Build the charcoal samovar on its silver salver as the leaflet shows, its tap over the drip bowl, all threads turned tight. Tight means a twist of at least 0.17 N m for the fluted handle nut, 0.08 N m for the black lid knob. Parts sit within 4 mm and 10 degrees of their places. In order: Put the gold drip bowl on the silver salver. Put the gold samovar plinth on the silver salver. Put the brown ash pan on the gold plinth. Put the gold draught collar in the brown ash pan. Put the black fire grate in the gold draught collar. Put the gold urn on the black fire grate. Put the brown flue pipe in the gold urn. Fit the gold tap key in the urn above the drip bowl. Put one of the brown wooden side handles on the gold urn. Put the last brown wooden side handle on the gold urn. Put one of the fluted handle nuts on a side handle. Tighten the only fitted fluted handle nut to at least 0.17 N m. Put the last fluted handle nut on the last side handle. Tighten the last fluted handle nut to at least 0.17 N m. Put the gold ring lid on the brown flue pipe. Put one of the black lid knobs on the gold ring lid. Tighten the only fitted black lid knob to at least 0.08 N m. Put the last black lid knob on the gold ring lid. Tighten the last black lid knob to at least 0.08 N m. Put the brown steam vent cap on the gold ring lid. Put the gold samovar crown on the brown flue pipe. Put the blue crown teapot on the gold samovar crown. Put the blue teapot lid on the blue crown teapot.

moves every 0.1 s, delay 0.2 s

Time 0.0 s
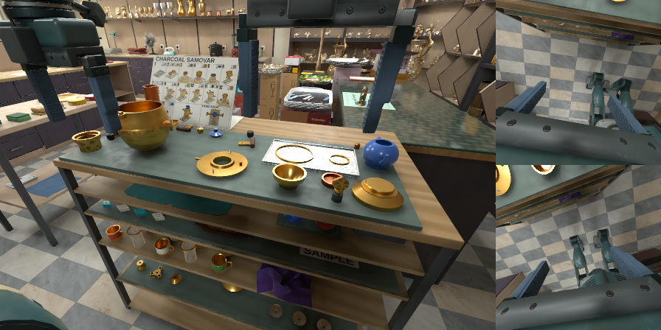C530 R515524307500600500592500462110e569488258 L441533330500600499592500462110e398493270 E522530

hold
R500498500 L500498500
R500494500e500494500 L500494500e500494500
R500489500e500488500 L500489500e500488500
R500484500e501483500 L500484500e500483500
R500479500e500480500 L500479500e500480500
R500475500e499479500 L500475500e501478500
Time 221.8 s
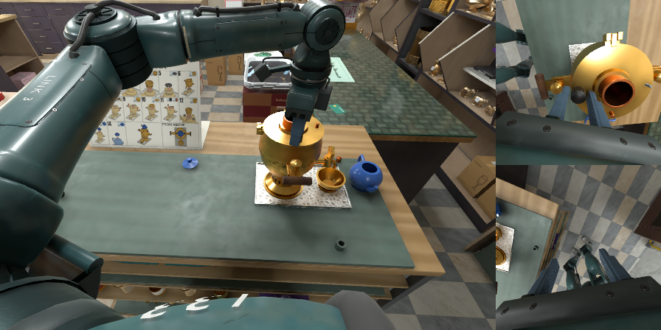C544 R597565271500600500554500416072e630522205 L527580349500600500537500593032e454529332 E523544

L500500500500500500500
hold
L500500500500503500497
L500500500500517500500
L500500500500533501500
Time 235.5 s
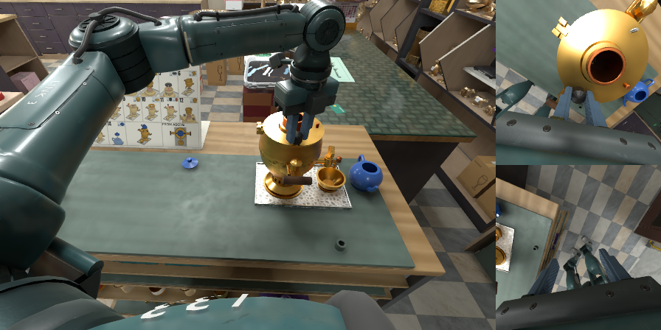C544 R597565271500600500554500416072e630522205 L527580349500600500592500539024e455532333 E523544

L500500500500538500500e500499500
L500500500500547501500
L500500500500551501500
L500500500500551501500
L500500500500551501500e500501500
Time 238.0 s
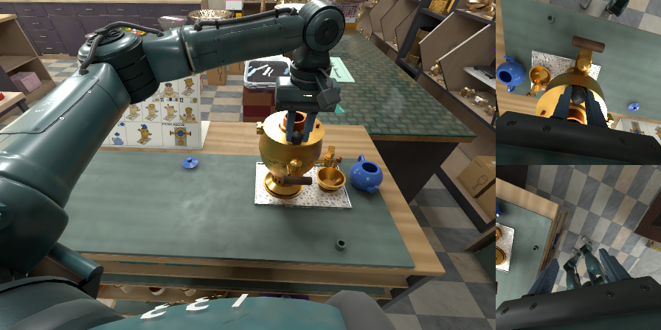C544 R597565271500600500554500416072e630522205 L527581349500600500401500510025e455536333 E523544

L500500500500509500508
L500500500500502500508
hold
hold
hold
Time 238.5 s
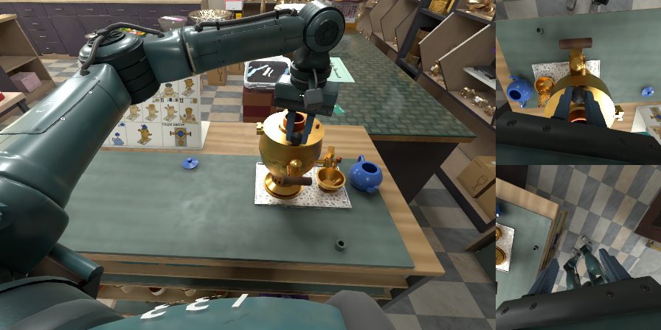C544 R597565271500600500554500416072e630522205 L527581349500600500406500533023e455536333 E523544

hold
L500500500500511500500
L500500500500521500500
L500500500500523500500
L501500500500520501500
L500500499500513501508
L500500499
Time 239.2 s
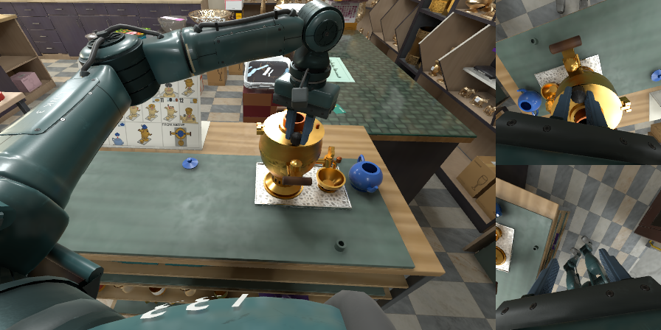C544 R597565271500600500554500416072e630522205 L527581349500600500418500557025e455537333 E523544

hold
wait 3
L500500500500500500513
hold
L500500500
hold
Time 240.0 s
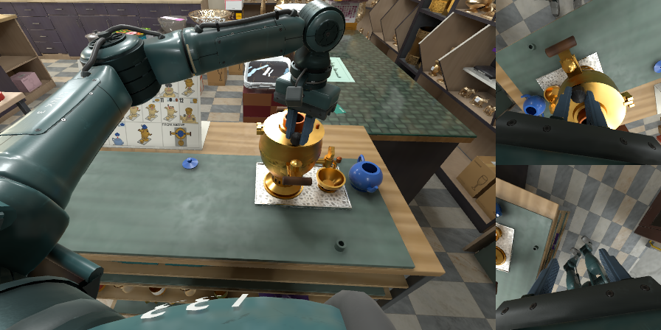C544 R597565271500600500554500416072e630522205 L527581349500600500423500563028e455537333 E523544

L500493500
L500480500e503487499
L493475500500495500500e494483498
L479481501500486500500e480490499
L465493502500478500500
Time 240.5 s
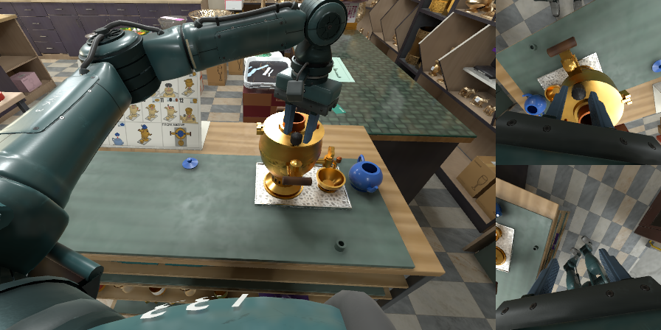C544 R597565271500600500554500416072e630522205 L527577349500600500423500563038e456535333 E523544

L455505502500472499500
L450512502500468499500
L450514502499467500500
L450515501499467500500
L449515501500467500500e454506485
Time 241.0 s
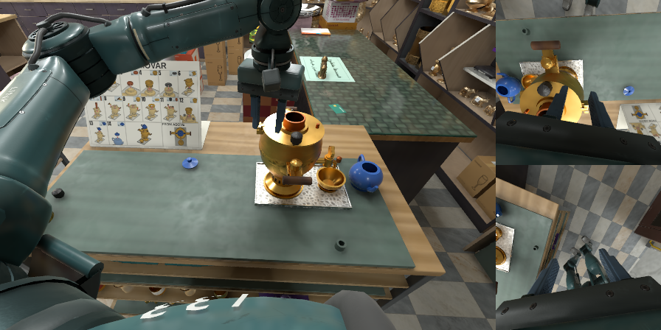C544 R597564271500600500554500416072e630522205 L508574350500600500403500524038e436534332 E523544

L449514502500467500500e457503482
L450513502500467500500
L450514502499468500500
L450514502500468500500
L449514502500467500500
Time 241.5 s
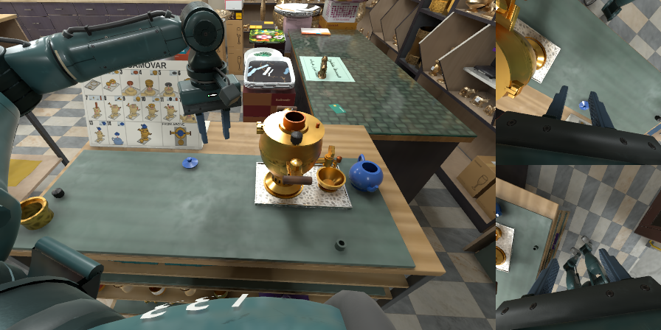C544 R597564271500600500554500416072e630522205 L479582350500600500408500462038e411538322 E523544

L449514501500467500500
L450514502500468500500
L450514502500468500500
L450514502500468501500
L449514502500467501500
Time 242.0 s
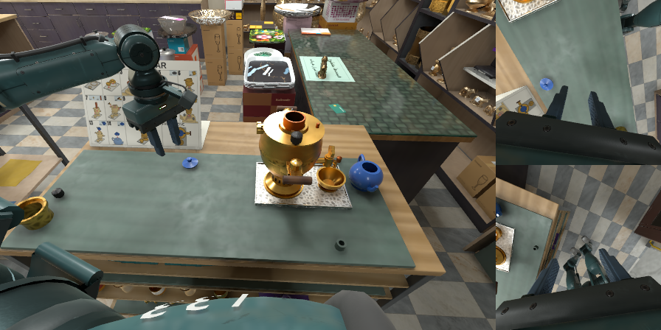C544 R597564271500600500554500416072e630522205 L451590351501600500448501414038e392542306 E523544

L449514502500467500500
L450514501500468500500
L450514501500468500500
L449515502500468500500
L449515502500468500500
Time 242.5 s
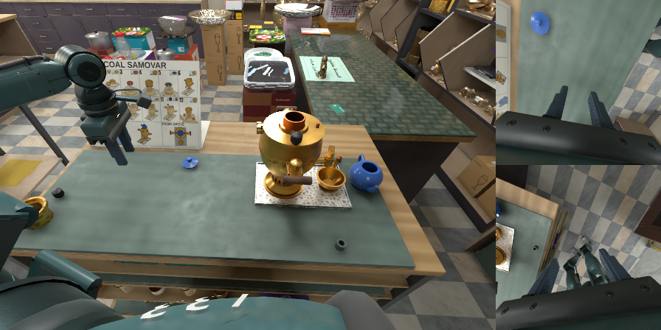C544 R597564271500600500554500416072e630522205 L423598352500600500509500400038e381543290 E523544

L450514502500468500500
L450514501500467501500
L450514501500467501500
Re500499500 L450514501500468500500e498503494
L449514501501468500500
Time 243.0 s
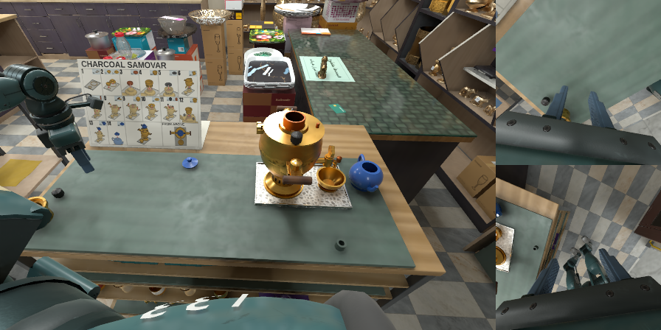C544 R597564271500600500554500416072e630522205 L395606353500600500566500425038e377542281 E523544

L452516502501469501500
L455520501500471501500
L466524502500478500500
L482527501500489500500
L494521500500497501500
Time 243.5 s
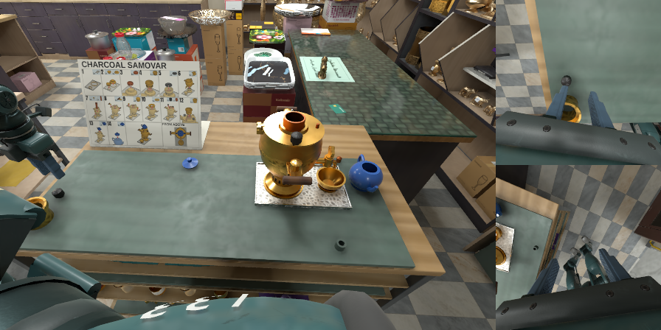C544 R597565271500600500554500416072e630522205 L368615353500600500597500476038e377543281 E523544

L499509500
hold
L501500500500500500500
hold
L500506499
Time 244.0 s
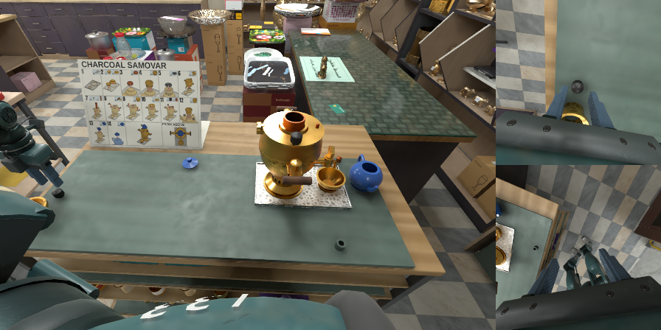C544 R597565271500600500554500416072e630522205 L363624354500600500599500487038e378544285 E523544

L499515498
L499521498
L500522499
L500517500
L500508500
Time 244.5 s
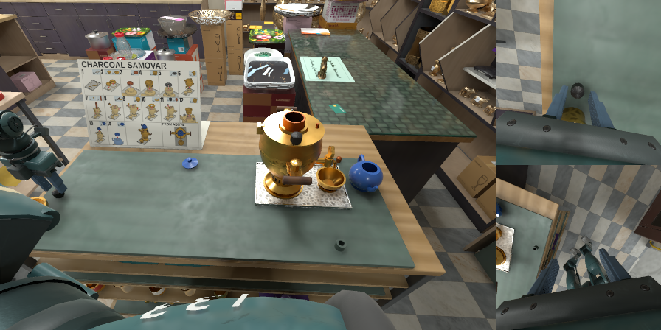C544 R597564271500600500554500416072e630522205 L363631353500600500599500487038e379544287 E523544

hold
hold
L500499500501500500497
hold
L500500500500500500497
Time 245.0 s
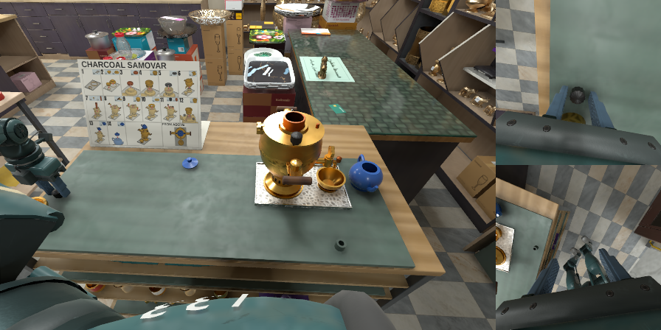C544 R597565271500600500554500416072e630522205 L363634353500600500599500487038e380545289 E523544

hold
L500500500500500500497
hold
L500500500500500500497
hold
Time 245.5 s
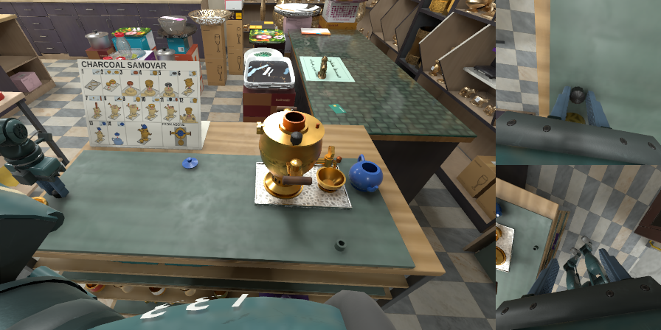C544 R597565271500600500554500416072e630522205 L363634353500600500599500487029e380545288 E523544

L500500500500500500497
hold
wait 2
L502492501500499500500
L506478501500498500500
L518472503500493500500
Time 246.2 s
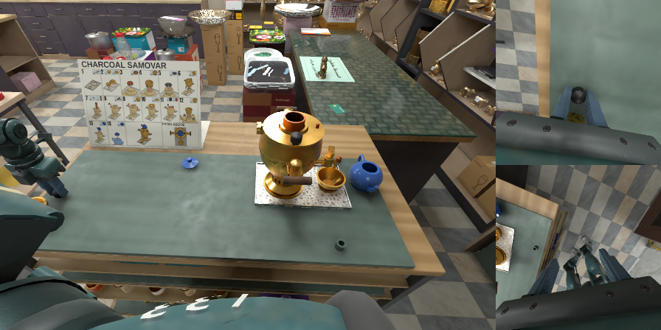C544 R597565271500600500554500416072e630522205 L363633353500600500599500487025e380545288 E523544

L535475505500487500500
L547479508500483500500
L550481508500482500500
L551482508500482499500
L550483508500481499500
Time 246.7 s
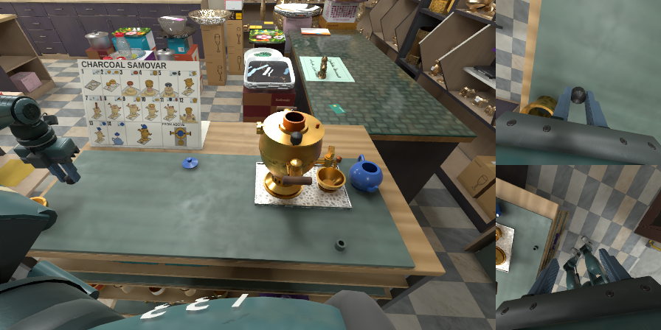C544 R597565271500600500554500416072e630522205 L380620356499600500600501508025e378543284 E523544

L551483508500481499500
L551482508500481500500
L551482508500481500500
L550482508500481499500
L551482508500481499500e514499524
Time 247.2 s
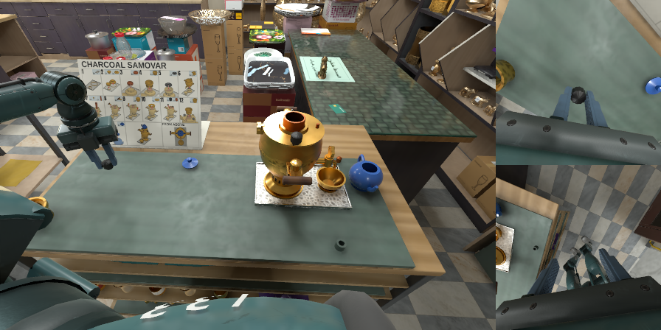C544 R597565271500600500554500416072e630522205 L408610360499600500591501542025e381543290 E523544

Re499498500 L550482508500481499500e517496525
L551482508501481499500
L550482508501481500500
L551482508500481500500
L550482508500481499500
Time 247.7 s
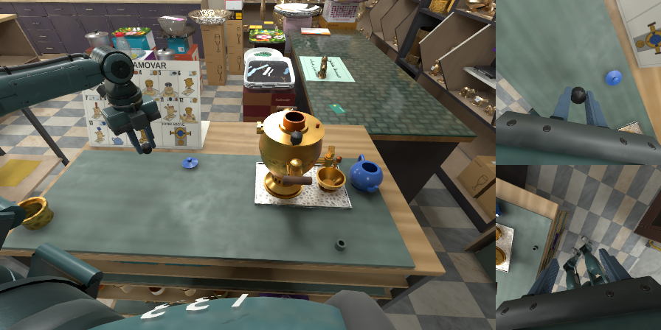C544 R597564271500600500554500416072e630521205 L436600365500600500570500572025e389543304 E523544

L550482508500482499500
L551482508500482499500
L551482508500481499500e535490524
Re501503501 L550482508501481500500
L550482508501481500500
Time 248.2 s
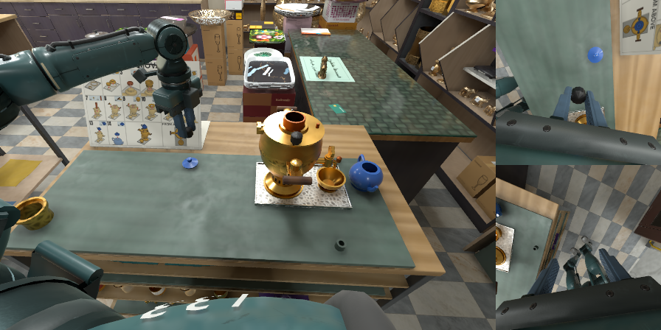C544 R597564271500600500554500416072e630521205 L464590369501600500541500591025e406541319 E523544

L550482507500482500500
L550481508500482499500
L551482508501481499500e547488512
L551482508501481500500e550486508
L550482508501482500500e553488505
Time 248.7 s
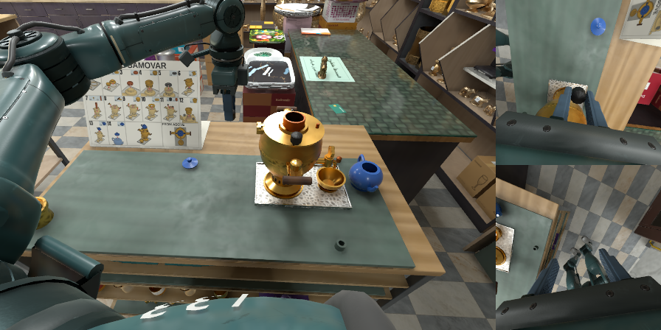C544 R597564271500600500554500416072e630522205 L492580374501600500506500600025e429536330 E523544

L550482507501482499500e554489501
L549482507501482499500e558488496
L542487507501484500500
L530497505501489500500
L517503503500494499500
